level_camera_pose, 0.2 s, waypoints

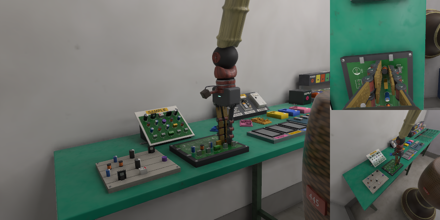R 198 272 774, 0 100 0, 41 0 -91, 16. Base. Camera 1111, -1 20 98, 100 7 0
R550568443500600500541500409016 B500500500

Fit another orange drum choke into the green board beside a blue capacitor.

R549567443
